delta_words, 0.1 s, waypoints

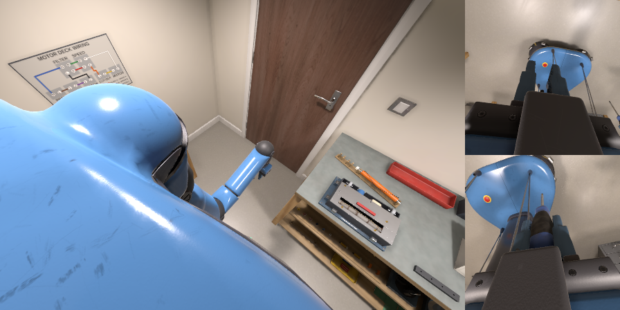R 235 930 -145, 1 100 0, 66 -1 -75, 30. L 133 782 402, 0 100 0, 72 0 -69, 22. Base. Head 44 56. Camera 1757, 0 83 56, 100 0 0

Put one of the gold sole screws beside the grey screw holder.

R right 0 tipaway 0 close 30 L right 1 cw 1 B509479500 E496500
